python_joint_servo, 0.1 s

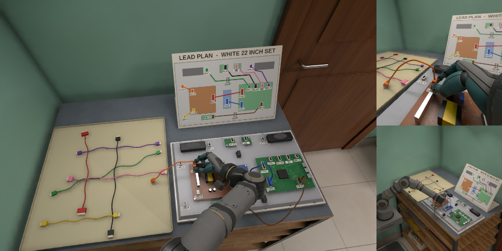R joints 26 44 -24 79 84 80 -65, 542 -180 891, 12 72 -68, 99 0 17, 0, tips 16 32 103, 13 51 106, 5 38 53. Torso joints 425. Base. Camera 208 -112 1601, 58 -7 -81, -12 -99 0
arm.servo_j([0.455, 0.762, -0.413, 1.381, 1.465, 1.393, -1.136])
arm.gripper.move(0.000)
arm.move_thumb(0.016, 0.032, 0.103)
arm.move_index(0.013, 0.051, 0.106)
arm.move_middle(0.005, 0.038, 0.053)
torso.move(0.425)
base.move(0.000, 0.000, 0.000)

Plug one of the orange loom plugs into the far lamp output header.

arm.servo_j([0.452, 0.768, -0.412, 1.390, 1.462, 1.386, -1.144])
arm.gripper.move(0.001)
arm.move_thumb(0.017, 0.059, 0.089)
arm.move_index(0.020, 0.018, 0.087)
